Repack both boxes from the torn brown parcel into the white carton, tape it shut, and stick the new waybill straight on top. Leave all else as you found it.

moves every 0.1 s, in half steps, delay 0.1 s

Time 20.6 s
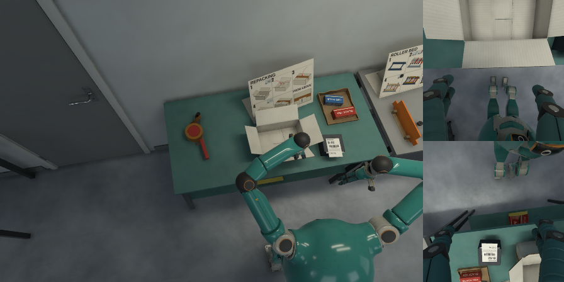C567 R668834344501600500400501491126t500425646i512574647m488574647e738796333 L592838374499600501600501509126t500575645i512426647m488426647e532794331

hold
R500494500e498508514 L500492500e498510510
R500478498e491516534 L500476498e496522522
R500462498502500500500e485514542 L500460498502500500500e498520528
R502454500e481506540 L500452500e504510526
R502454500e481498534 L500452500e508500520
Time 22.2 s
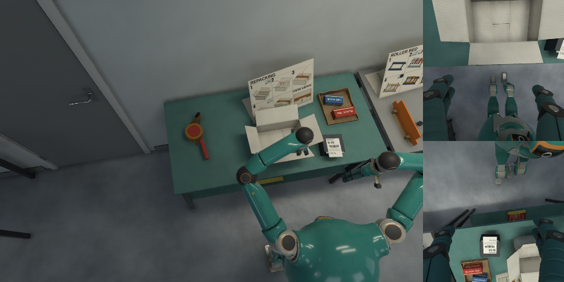C567 R667821344501600500400501491126t500425646i512574647m488574647e733798345 L591826374499600501599501510126t500575645i512426647m488426647e534800339

B536505524
L496504508 B546506531
B554507537
B559508540
B562509542
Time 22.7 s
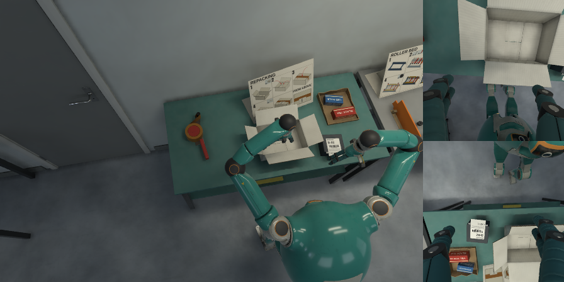C567 R652821370500600500402501480126t500425646i512574647m488574647e719798374 L573826391499600501598501521126t500575645i512426647m488426647e521800349

B561509542
B558509540
B552508536
B544506530
R500498496500500500500 B533504523
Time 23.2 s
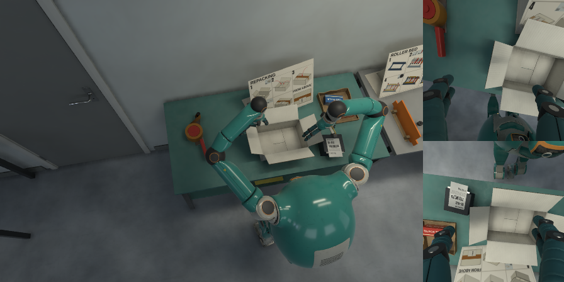C567 R626822403501600500406501466126t500425646i512574647m488574647e691798418 L545826412499600500594500535126t500575645i512426647m488426647e500800363

B521502515
B509501506
hold
hold
hold
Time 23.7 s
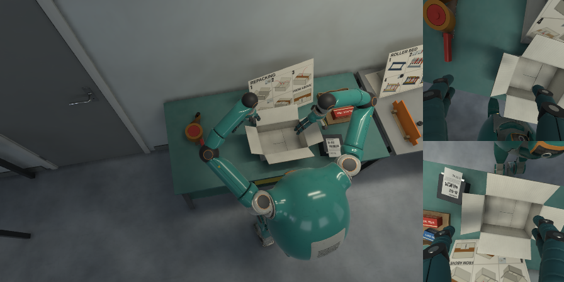C567 R619821410501600500407501462126t500425646i512574647m488574647e681798431 L538826416499600500592500539126t500575645i512426647m488426647e492800366

hold
R500502502
hold
hold
hold
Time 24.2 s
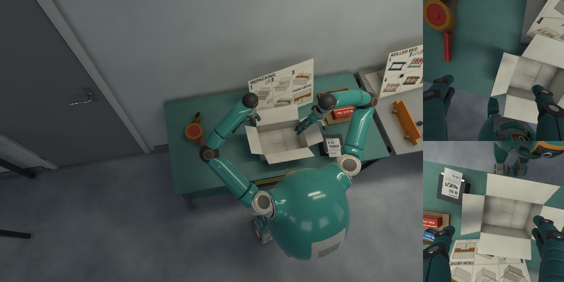C567 R619821410501600500407501462126t500425646i512574647m488574647e681798430 L538826416499600501592500539126t500575645i512426647m488426647e493800366

hold
R520510520500490500500t500507500i500493500m500493500e536504489
R541518545500480500500t500512500i500488500m500488500e570504473
R559526561500472500500t500511500i500489500m500489500e585502459
R565530571502468500500t500509499i500490499m500490499e585508455
R569532575502466500500t500507500i500489500m500489500e575520459
